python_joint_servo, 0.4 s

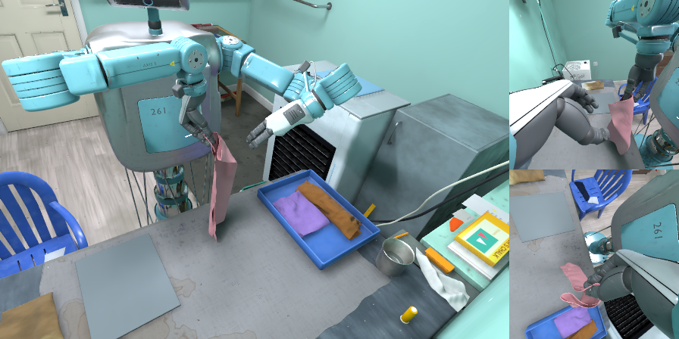R joints 112 15 -86 112 108 -84 -111, 356 20 369, 53 39 -75, -69 -31 -65, 0, tips 12 40 125, 23 47 125, 2 50 126. L joints 83 25 -45 69 111 -105 -7, 456 113 419, -58 -13 -81, -30 95 5, 45, tips 15 -17 124, 21 -77 125, 4 -77 125. Torso joints 377. Base. Camera 945 -253 814, -62 46 -64, 53 84 9
right.servo_j([1.957, 0.260, -1.499, 1.961, 1.882, -1.471, -1.940])
right.gripper.move(0.000)
right.move_thumb(0.012, 0.040, 0.125)
right.move_index(0.023, 0.047, 0.125)
right.move_middle(0.002, 0.050, 0.126)
left.servo_j([1.443, 0.436, -0.786, 1.206, 1.936, -1.826, -0.129])
left.gripper.move(0.045)
left.move_thumb(0.015, -0.017, 0.124)
left.move_index(0.021, -0.077, 0.125)
left.move_middle(0.004, -0.077, 0.125)
torso.move(0.377)
base.move(0.000, 0.000, 0.000)

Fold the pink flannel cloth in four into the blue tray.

right.servo_j([1.925, 0.280, -1.462, 1.971, 1.876, -1.495, -2.160])
right.move_thumb(0.017, 0.065, 0.114)
right.move_index(0.019, 0.032, 0.118)
right.move_middle(0.005, 0.039, 0.121)
left.servo_j([1.460, 0.396, -0.850, 1.170, 1.886, -1.832, -0.020])
left.gripper.move(0.046)
left.move_thumb(0.015, -0.016, 0.124)
